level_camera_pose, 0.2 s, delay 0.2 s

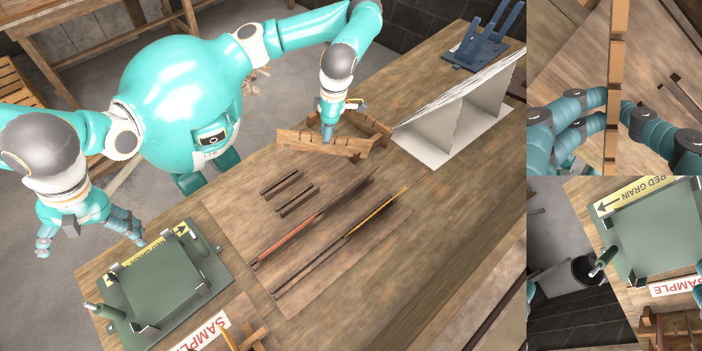R -326 454 190, -26 96 -10, 92 28 28, 126, tips 0 -75 146, 12 74 147, -12 74 147. L 129 602 535, 0 100 0, -20 0 -98, 3, tips 0 9 145, 12 -11 147, -12 -12 146. Base. Camera 742, -6 82 57, 100 7 0
R418613297474596490592528528126t500500500i500500500m500500500 L532650384500600500480500402003t500500500i500500500m500500500 B500500500

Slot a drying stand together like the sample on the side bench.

R419613297 L539649395500600501452501412000t500480489i500520491m500517492
